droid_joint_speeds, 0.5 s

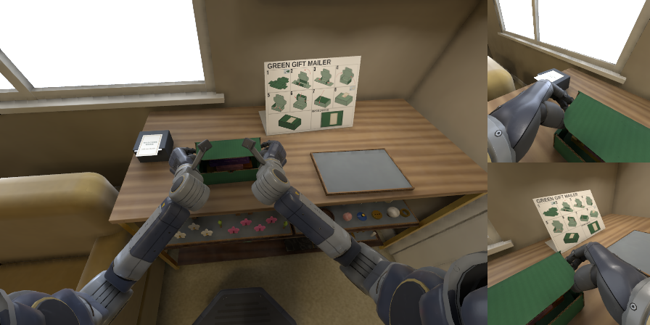R joints 31 29 -73 107 -26 -79 110, 556 -84 118, 64 36 -68, 61 -77 17, 8, tips 15 37 124, 25 65 127, 6 54 124, -10 43 56, -22 42 51. L joints 39 25 -75 111 -29 -80 109, 547 132 119, 68 -29 -67, -52 -84 -17, 2, tips 17 -37 125, 26 -58 128, 6 -49 123, -10 -43 56, -22 -41 51. Torso joints 521. Base. Head -3 50. Camera 108 -4 598, 64 -3 -77, -5 -100 0

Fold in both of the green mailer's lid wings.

[0.00, 0.00, 0.00, 0.00, 0.00, 0.00, 0.00, 0.69, 0.000, -0.024, -0.001, -0.002, 0.002, -0.002, 0.000, 0.018, 0.002, 0.000, -0.005, 0.013, 0.001, -0.005, 0.010, 0.00, 0.00, 0.00, 0.00, 0.00, 0.00, 0.00, 1.00, -0.003, -0.002, -0.001, -0.001, 0.002, 0.000, 0.000, -0.003, 0.001, 0.000, 0.000, 0.000, 0.000, 0.000, 0.000, 0.000, 0.000, 0.000, 0.000, 0.00, 0.00]
